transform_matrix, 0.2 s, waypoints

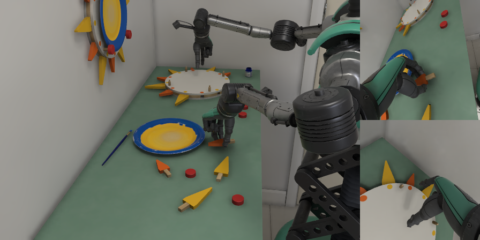R 681 -282 67, -7 18 -98, 32 -93 -19, 96, tips 15 -12 123, 24 104 125, 6 106 126, -10 40 66, -22 39 60. L 371 219 29, -1 1 -100, -76 65 1, 24, tips 15 -27 124, 24 -67 126, 6 -66 125, -10 -40 61, -21 -40 55. Base. Camera 18 1131 603, 42 -78 -46, -89 -46 -3
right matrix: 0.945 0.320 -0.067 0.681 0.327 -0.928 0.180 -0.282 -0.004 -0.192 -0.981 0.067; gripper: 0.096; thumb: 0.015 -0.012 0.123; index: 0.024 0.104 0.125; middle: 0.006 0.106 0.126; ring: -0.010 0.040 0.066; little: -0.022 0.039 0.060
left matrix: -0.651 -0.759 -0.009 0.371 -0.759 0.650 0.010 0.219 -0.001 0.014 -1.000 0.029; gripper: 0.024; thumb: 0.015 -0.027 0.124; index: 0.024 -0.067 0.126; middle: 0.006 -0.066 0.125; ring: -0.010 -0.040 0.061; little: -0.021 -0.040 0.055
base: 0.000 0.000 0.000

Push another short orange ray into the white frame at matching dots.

right matrix: 0.945 0.320 -0.067 0.680 0.327 -0.928 0.179 -0.282 -0.004 -0.191 -0.982 0.041; thumb: 0.015 -0.012 0.124; index: 0.024 0.106 0.124; little: -0.021 0.039 0.059
left matrix: -0.531 -0.847 -0.011 0.382 -0.847 0.531 0.008 0.202 -0.001 0.014 -1.000 0.044; gripper: 0.009; thumb: 0.016 -0.037 0.121; index: 0.023 -0.060 0.123; middle: 0.006 -0.061 0.123; ring: -0.010 -0.040 0.058; little: -0.021 -0.040 0.053
